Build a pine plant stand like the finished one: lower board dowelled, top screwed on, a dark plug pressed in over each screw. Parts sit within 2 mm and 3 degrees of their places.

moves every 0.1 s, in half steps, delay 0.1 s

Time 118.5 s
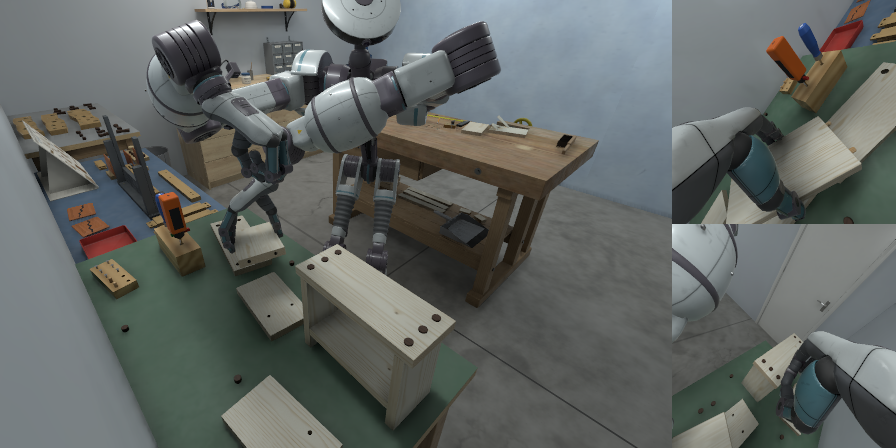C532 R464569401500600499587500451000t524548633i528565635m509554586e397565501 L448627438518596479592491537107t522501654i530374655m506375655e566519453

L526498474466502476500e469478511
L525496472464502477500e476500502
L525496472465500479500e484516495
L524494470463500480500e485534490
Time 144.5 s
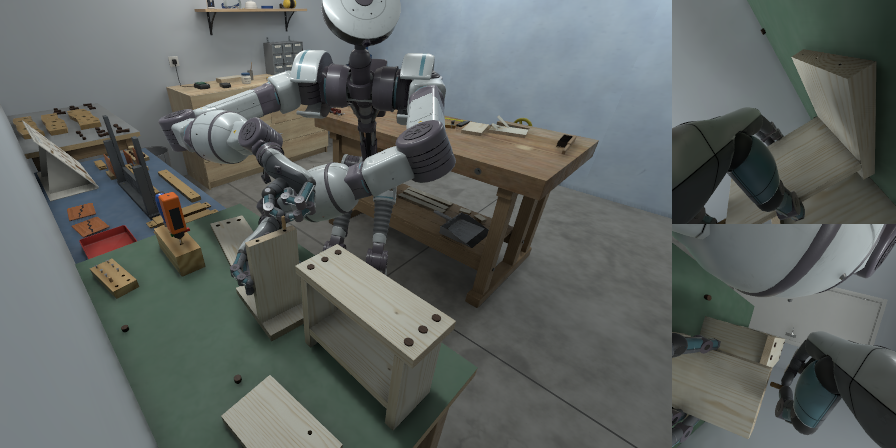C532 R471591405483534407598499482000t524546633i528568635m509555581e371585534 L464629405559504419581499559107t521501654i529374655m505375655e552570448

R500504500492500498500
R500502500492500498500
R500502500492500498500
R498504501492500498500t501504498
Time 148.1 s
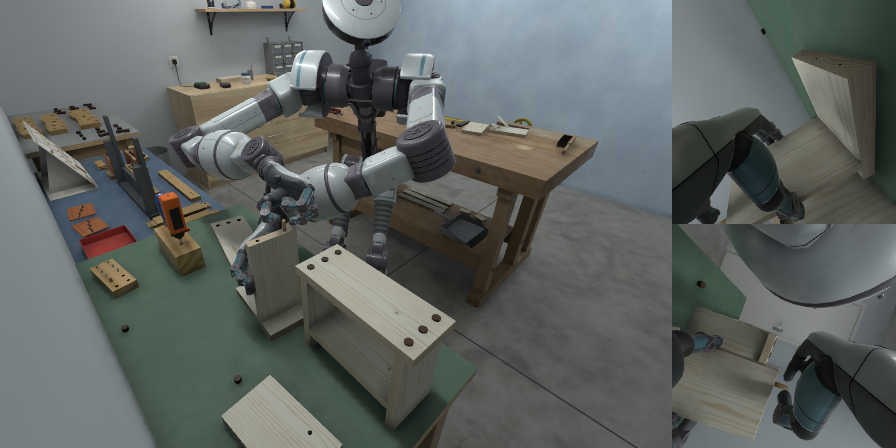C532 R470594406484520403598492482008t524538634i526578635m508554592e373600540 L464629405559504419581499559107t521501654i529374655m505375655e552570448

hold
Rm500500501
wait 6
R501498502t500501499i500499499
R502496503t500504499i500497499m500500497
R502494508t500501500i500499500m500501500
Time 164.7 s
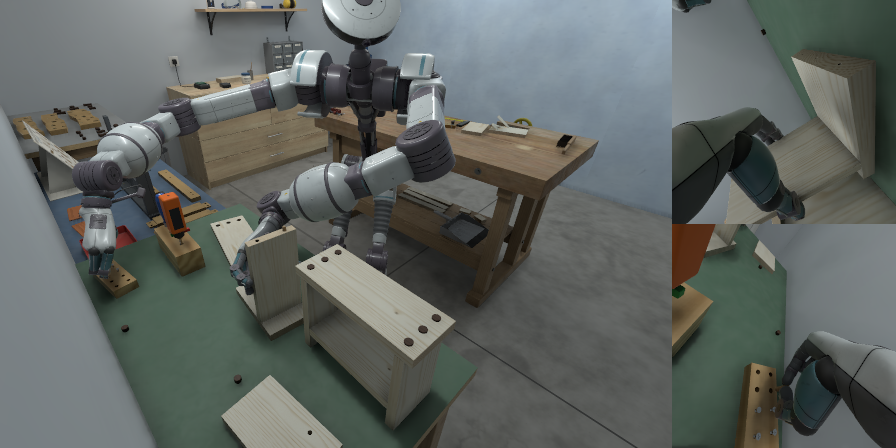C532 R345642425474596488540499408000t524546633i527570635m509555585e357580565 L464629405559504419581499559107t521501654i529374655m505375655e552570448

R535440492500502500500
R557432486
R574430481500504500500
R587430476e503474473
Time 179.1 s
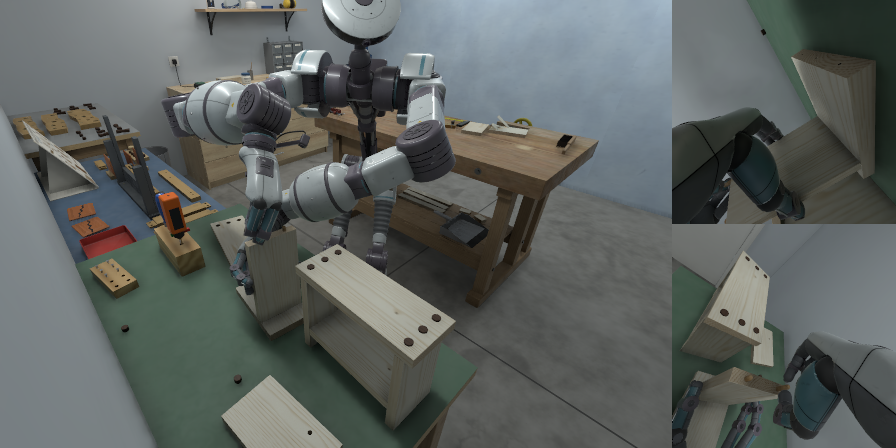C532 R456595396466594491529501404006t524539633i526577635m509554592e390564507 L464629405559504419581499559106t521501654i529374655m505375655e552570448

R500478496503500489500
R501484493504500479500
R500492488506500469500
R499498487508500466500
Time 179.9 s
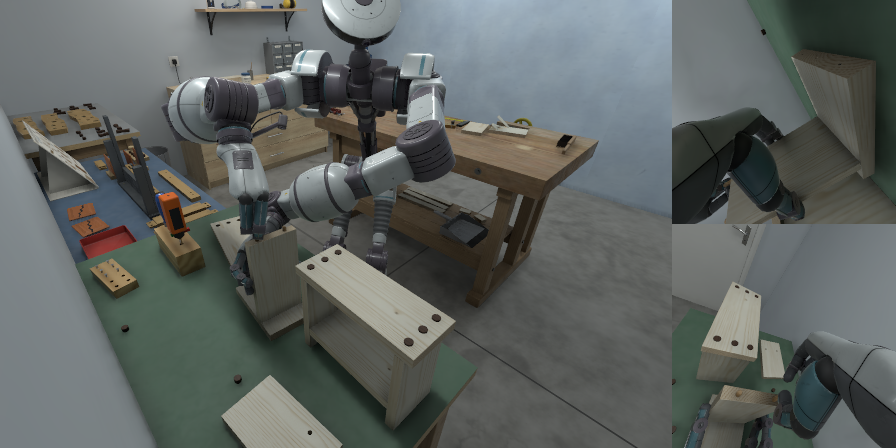C532 R458592393498600498529499404006t524539633i526577635m509554592e388569509 L464629405559504419581499559106t521501654i529374655m505375655e552570448

R502524499
R500526500
R501532497
R501538497t500499502
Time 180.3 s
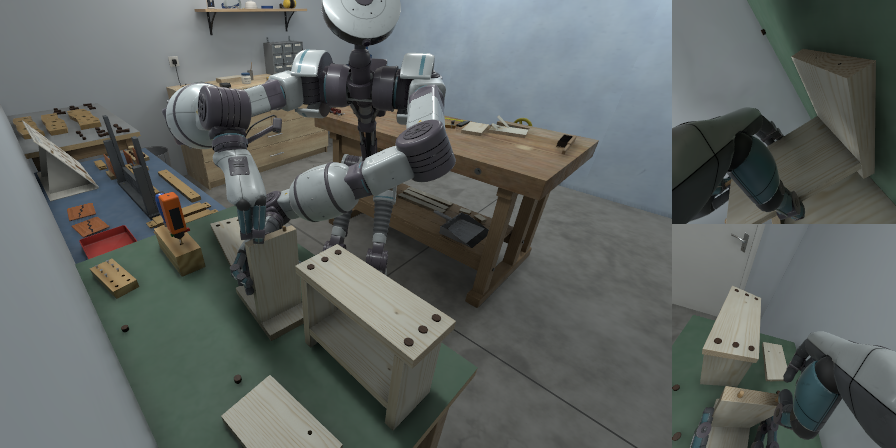C532 R458595394500600498529498404005t524540631i526577635m509554592e388571510 L464629405559504419581499559106t521501654i530374655m505375655e552570448

R501542497t500498503
R500546496t501498504
R500550496t501497505
R502552495t501496506
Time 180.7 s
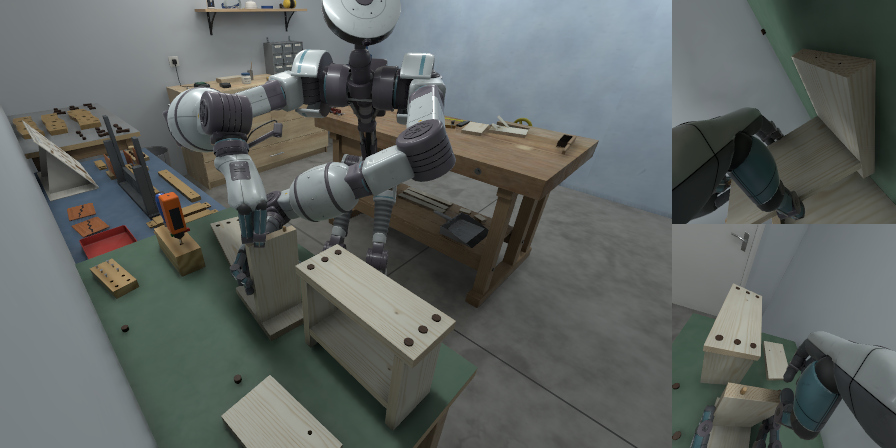C532 R458597394500600498529498404004t524542629i526577635m509554592e388573510 L464629405559504419581499559106t521500654i530373654m505374655e552570448

R501550493t501496507
R501548493t502495509
Rt502494510
Rt502493511
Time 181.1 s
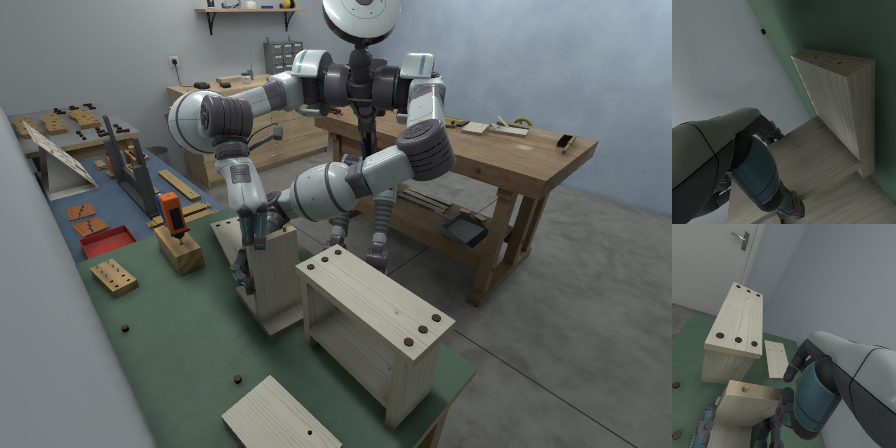C532 R458598394500600498529498404003t523542628i526577635m509554592e388573510 L465629405559504419581499559106t521500654i530373654m505374655e552570448

Rt502492511
Rt502491511
Rt502490511
Rt503490512
R501546493t503490512
R501542493t503489511
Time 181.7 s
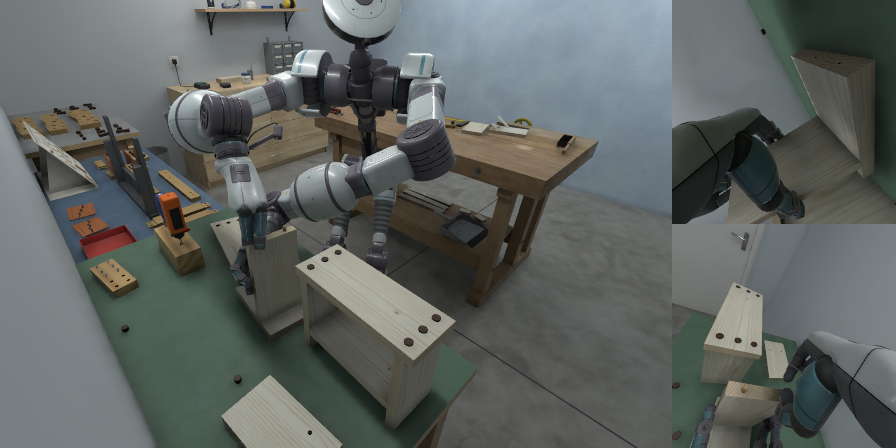C532 R458598394500600498529498404003t524542631i526577635m509554592e388573510 L465629405559504419581499559106t521500654i530373654m505374655e552570448

R502534495t503488511 Lt502459499i499526505m500521500
R502520495
R502504495t503488509
R501484497498500501500t502488508e497486502
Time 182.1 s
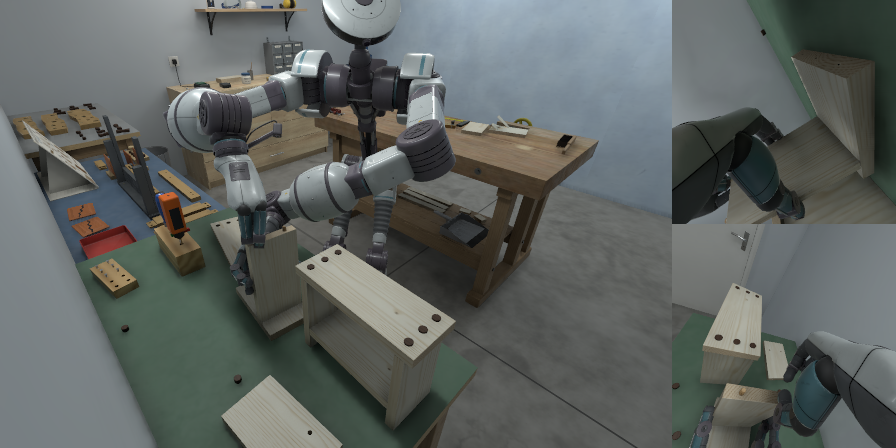C532 R458596393500600499529499404006t525539636i526577635m509554592e388572509 L464629405558504419581499558107t521501654i529374655m505375655e552570448

R501466502494498501500e493478504 Lt503457498i500524504m501519500
R501446506484496504500t500495501
R501436506474496508500t499507494
R500436509466494510500t498509492 L502498499
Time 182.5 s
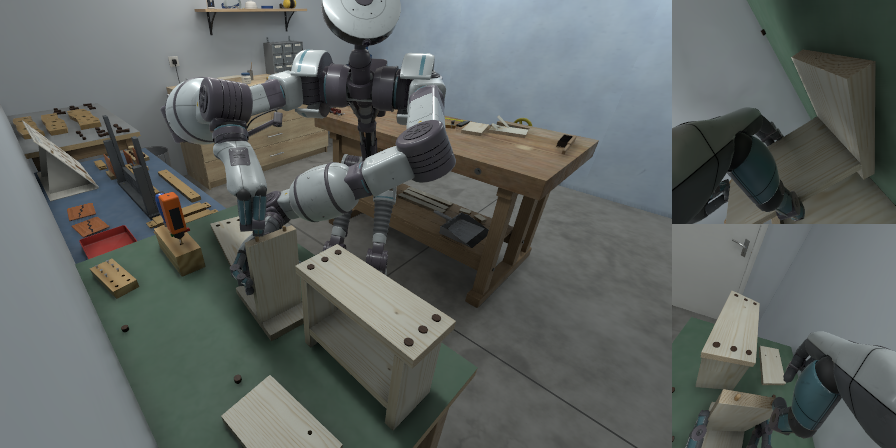C532 R458586394497599489531490405013t526532639i526577635m509554592e386568511 L464629405559504419581499559106t521501654i529374655m505375655e552570448

R499440510462492510500 L502492499
R498442513462490510500t499503497 L498482497499504498500
R496442514463490512500e470496536 L496472493500510500500e513470495
R497440515463490512500e470496536 L489468485500520500500
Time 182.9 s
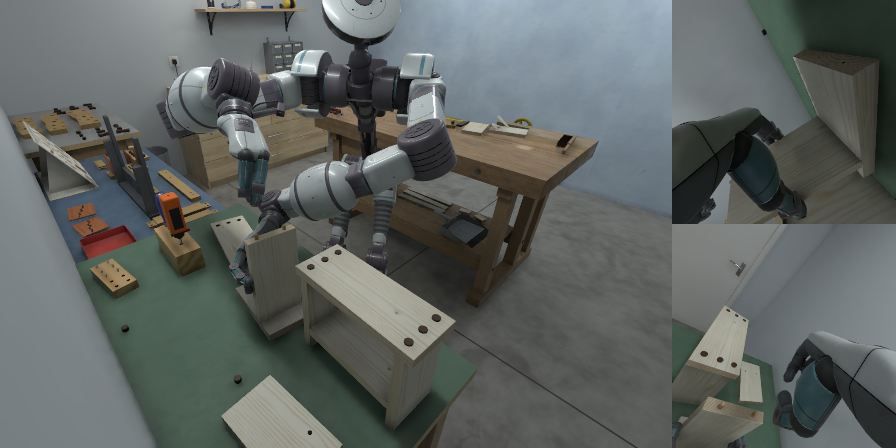C532 R457572395490591460540466415006t524539633i526577635m509554592e380568518 L463625404555504416584498555106t524501654i530374655m505375655e554567448

R496440518461488513500e471500537 L483472478500530500500
R494444522464488514500e470504540 L476482470500536500500t498457498i500525504
R492446523465486515500 L473490465501538502500
R490450524466486517500 L472500463501538502500
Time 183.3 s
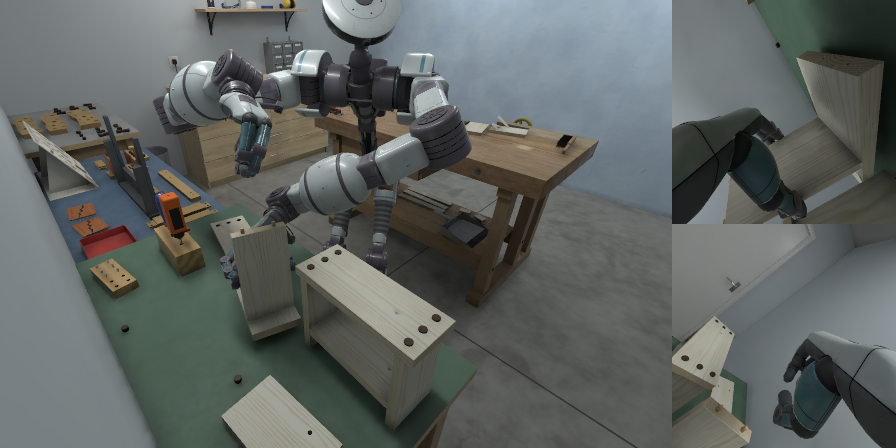C532 R456561398487578439550452427006t524539633i526577635m509554592e374568526 L458622398536504407593498536106t524501654i530374655m506375655e561560447

R489450525466486517500 L476504465501536502500e539484496
R487450530466484517500 L480508472500532500500e533488497
R485452534466482517500 L486514480500526500500e527496499
R482454538469482518500 L491518489500518500500e518504499
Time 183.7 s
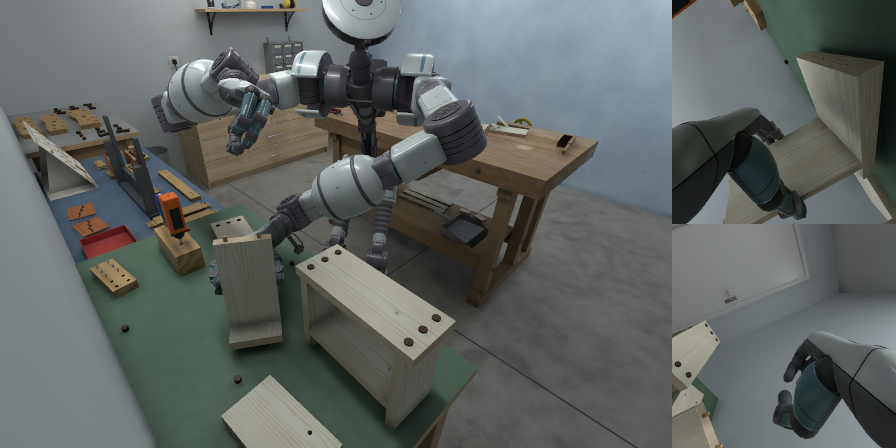C532 R454549403486560421563444446006t524539633i526577635m509554592e368569535 L453624392515503401599498515106t523501654i530374655m506375655e568558446

R481460539470480519500 L494520494501512502500e509508500
R480464541471480521500 L498522497
R477466545472478520500 L499514498
R475474549472478520500 L501510502
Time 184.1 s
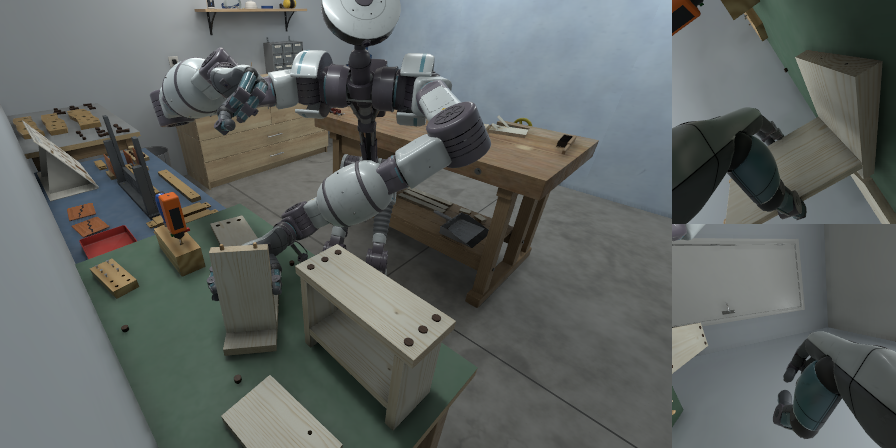C532 R450541411490540409578446468006t524539633i526577635m509554592e361567548 L452628391510504401600499510106t523501654i530374655m506375655e569560446

R473478550474478519500 L501504502
R476488543479480516500
R481494536484482516500 L500502500
R485502531487484514500
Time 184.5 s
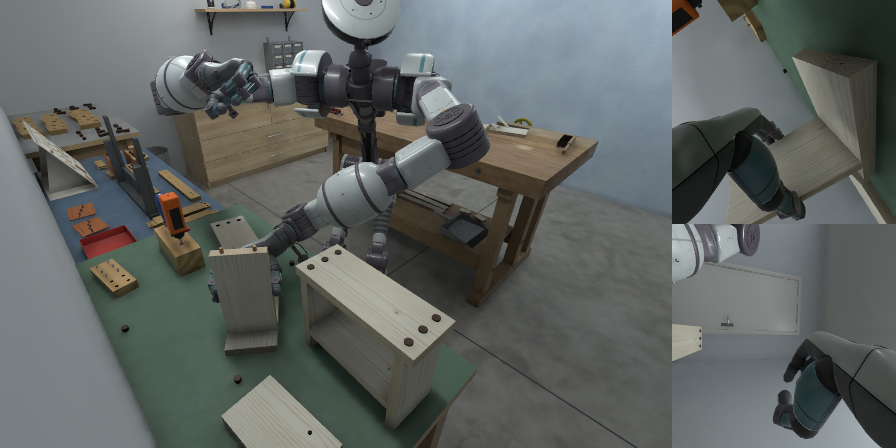C532 R446537420499524403587453488006t524539633i526577635m509554592e356561562 L452629391510504401600499510106t522501654i530374655m506375655e569561446

R487502526489486513500
R488504523492488509500
R488506519493490508500
R488508519493490508500e502426536
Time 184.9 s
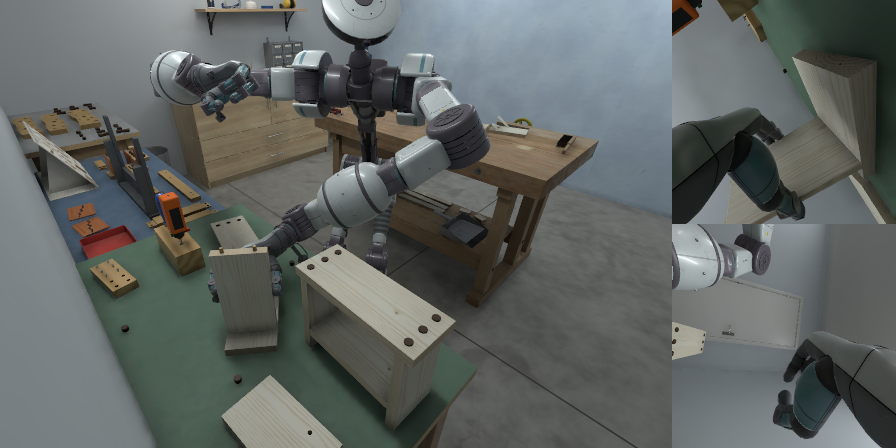C532 R443537425506516402591459498006t524539633i526577635m509554592e354548572 L452629391510504401600499510106t521501654i530374655m505375655e569561446

R489506518493490508500e502442531
R489510520492488509500e500458532
R483520530488482516500e500464537
R476530539484476521500e499476539
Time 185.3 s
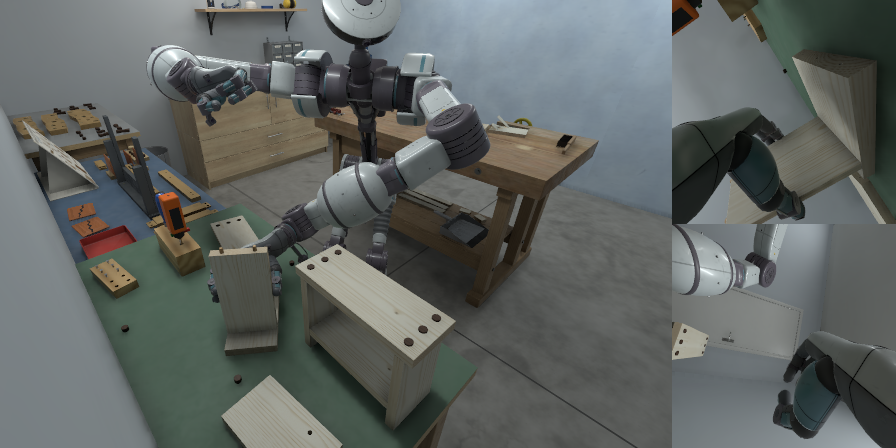C532 R440539432516508402594468513006t524539633i526577635m509554592e354539579 L452629391510504401600499510106t521501654i530374655m505375655e569561446

R473540538483472523500e497494531
R475550533483472523500
R482552524485472522500
R486554515488472523500e498516492
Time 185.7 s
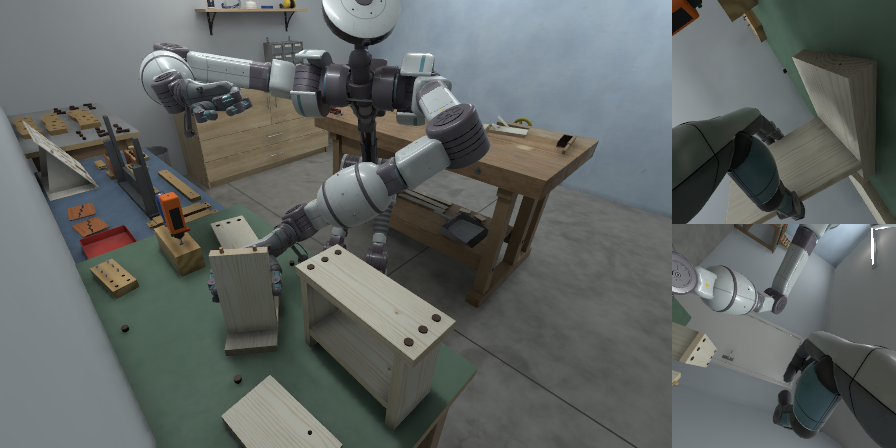C532 R436548438532501405594484531006t524539633i526577635m509554592e353539584 L452629391510504401600499510106t521501654i530374655m505375655e569561446

R489552509489472522500e499514482
R491550505492476518500e502504476
R496540500492480514500
R499530498493484511500
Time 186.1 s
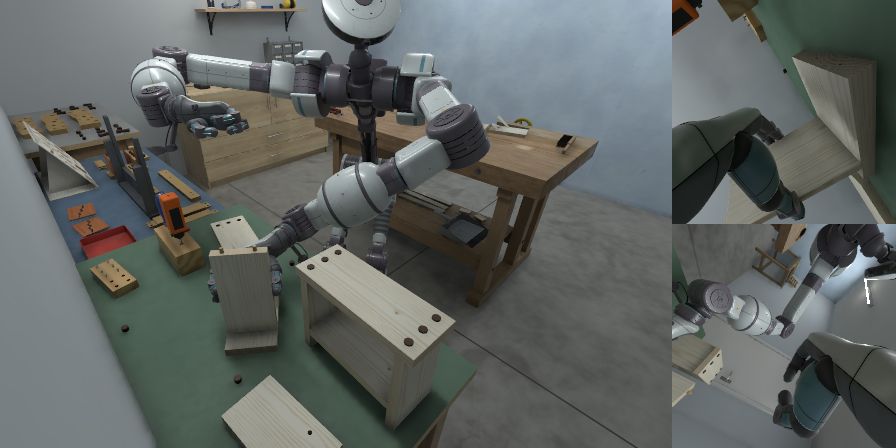C532 R435557441548500412588499548006t524539633i526577635m509554592e354541580 L452629391510504401600499510106t521501654i530374655m505375655e569561446

R499518498
hold
R500500500501500502500
hold
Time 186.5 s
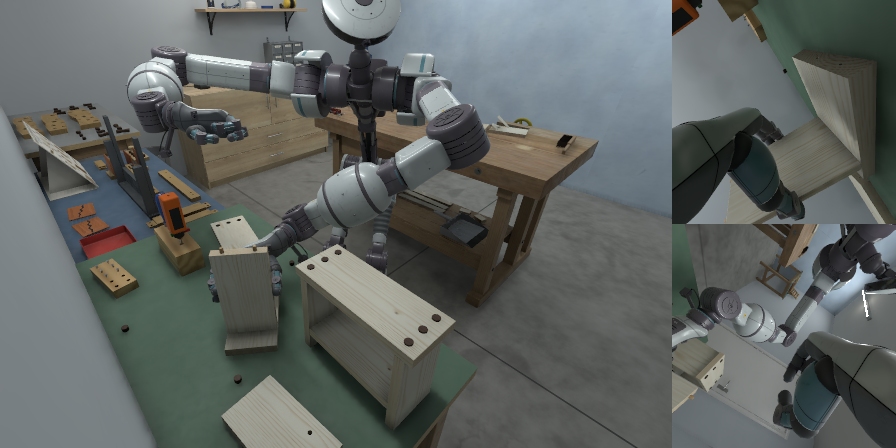C532 R435560441551500414586502551006t524539633i526577635m509554592e354541579 L452629391510504401600499510106t521501654i530374655m505375655e569561446

hold
L500502500t500470501i499517504m501514501
Lt500491501i500505501m500504500
Lt500501500i501500500m500499500
Li501500500
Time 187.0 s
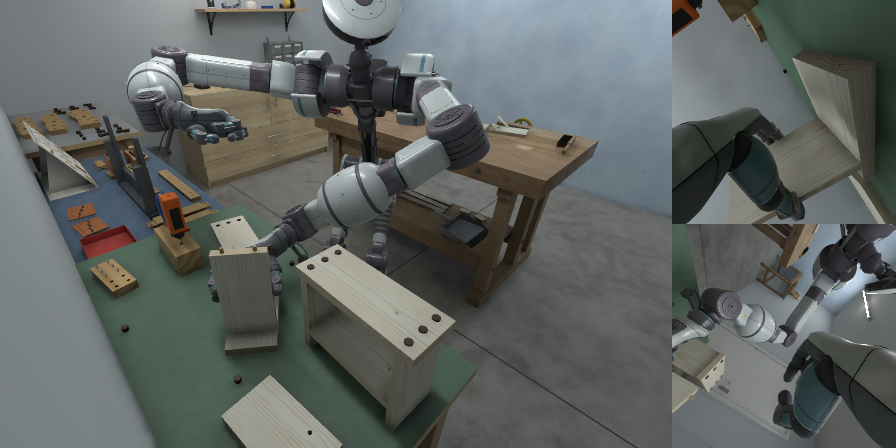C532 R435560441551500414586502551006t524539633i526577635m509554592e354541579 L452629391510504401600499509109t521503654i529374655m505375655e569561446

Lt500499501i500499500m500499500
Lt500499501i500498500m500499500
Lt501500501i500497499m500498500
Lt501501500m500498500
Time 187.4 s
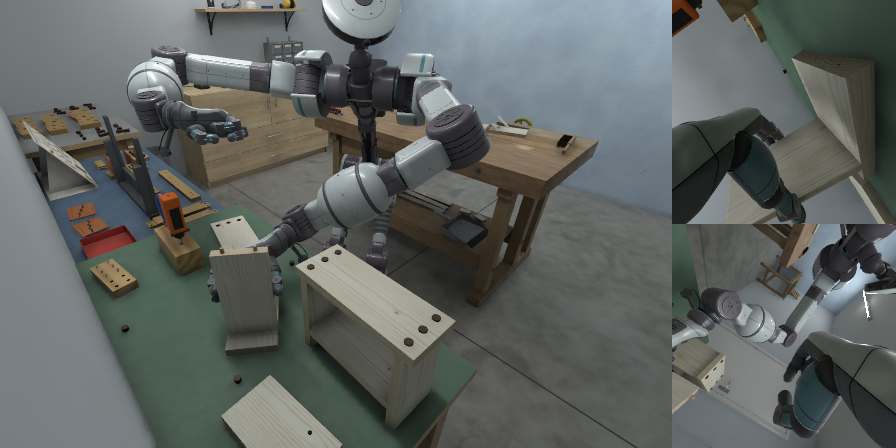C532 R435560441551500414586502551006t524539633i526577635m509554592e354541579 L452629391510504401600499510113t521505654i529372654m505373655e569561446

hold
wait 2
Li500501500m500501500
Lm500502500
Li500501500
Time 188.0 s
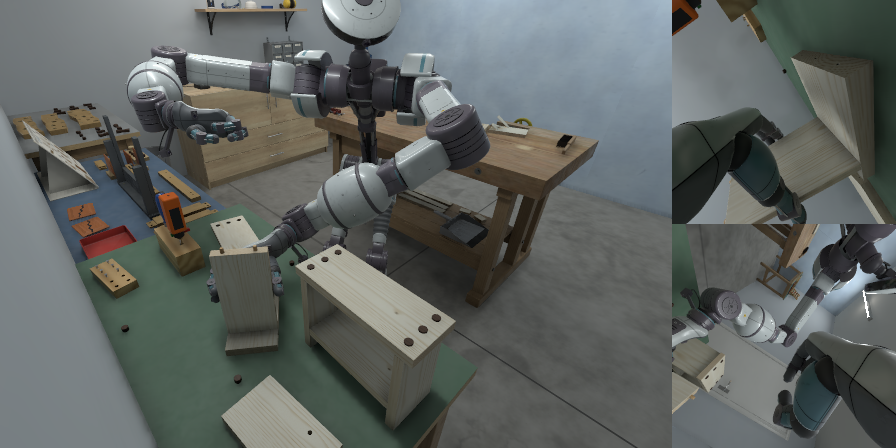C532 R435560441551500414586502551006t524539633i526577635m509554592e354541579 L452629391510504401600499510114t521506654i529372654m505372655e569561446

hold
L502498499i500498499
hold
Lt499498500i501497499
Li501496499
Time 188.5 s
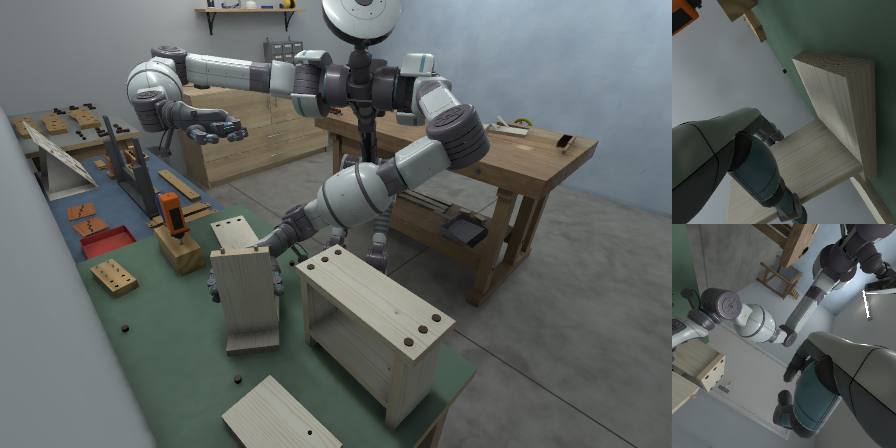C532 R435560441551500414586502551006t524539633i526577635m509554592e354541579 L452629391510504401600499510113t522506654i530374655m505373655e569561446

hold
Lt499497501i500497499
L498500501t500496501i499500500
hold
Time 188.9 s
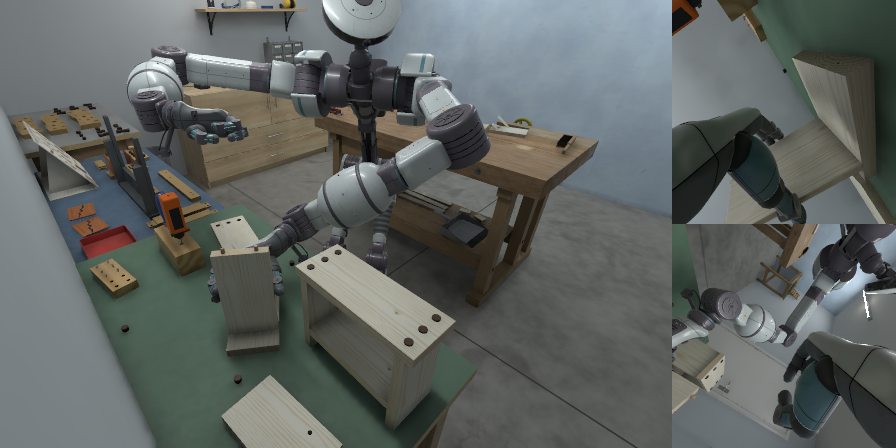C532 R435560441551500414586502551006t524539633i526577635m509554592e354541579 L453629391510504401600499510113t521505654i530371654m505373655e569561446

Lt500495500
hold
Lt500495501
Lt500495501
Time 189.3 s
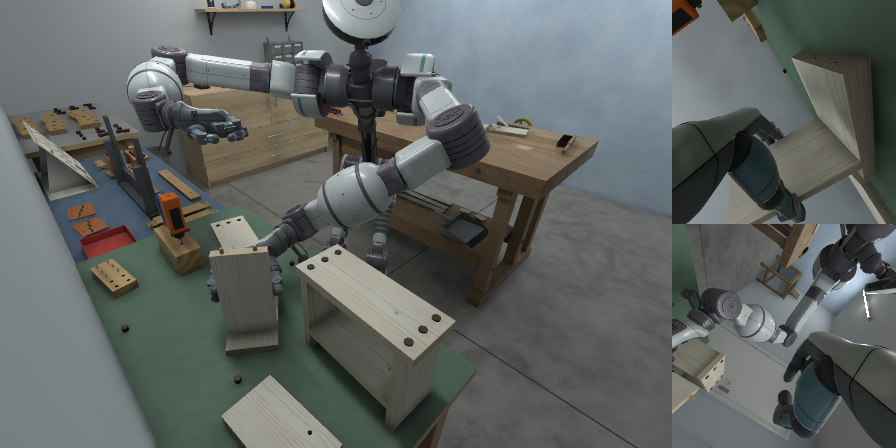C532 R435560441551500414586502551006t524539633i526577635m509554592e354541579 L452629391510504401600499510111t521503654i529371654m505373655e569561446

Lt500494501
Lt501493501i501501500
hold
L500500504t501493502
L499500510i500502501
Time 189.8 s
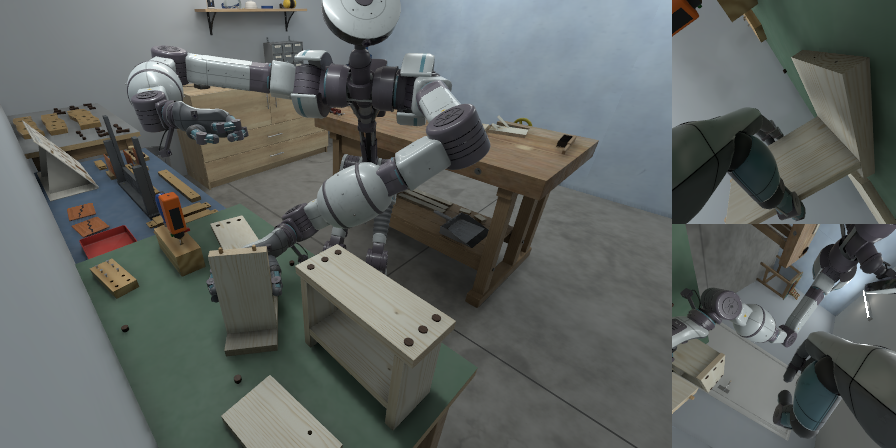C532 R435560441551500414586502551006t524539633i526577635m509554592e354541579 L452629391510504401600499510110t521501655i530371653m505372655e569561446

L497498520
L496496530m500503500
L498492540t500495500i499504501e496492500
L497486548m500504501e491488500
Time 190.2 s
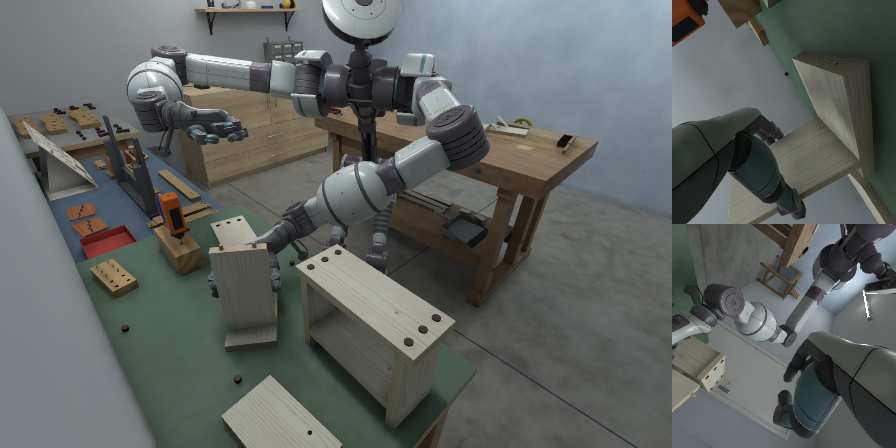C532 R435560440551500414586502551006t524539633i526577635m509554592e354541579 L452628396510504401600499510109t523500655i530371654m505371655e569561446

L501476555503498501500t499496500m500504501e496484500
L506470559506496503500t499496501m500504501e504486500
L521462557514492508500t499503500i500499500m500499500e521484500
L540454551521486513500t499512498i500498500m500498499e537480500
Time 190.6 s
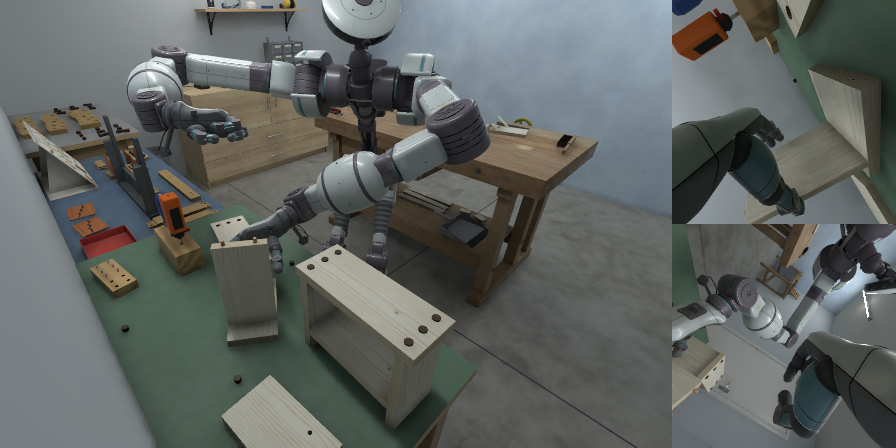C532 R435560441551500414586502551006t524539633i526577635m509554592e354541579 L453623408512509401599501512104t522498656i529373654m505375656e570557446

L560446542528482516500t500513497m500497499e560476500
L573444532530482520500t500510498e575474503
L580446524531480519500
L583448517531480519500t500503499
